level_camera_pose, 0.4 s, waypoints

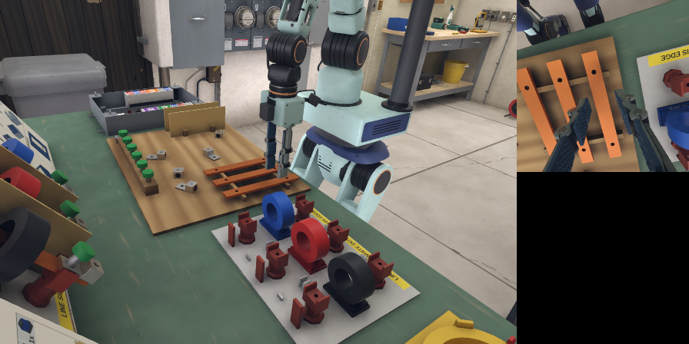R 67 411 781, 0 100 0, 53 0 -85, 41. Base. Camera 491, 3 48 87, 100 -5 0
R517603445500600500553500415041 B500500500

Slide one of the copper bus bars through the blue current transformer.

R516603447500600500551500414041
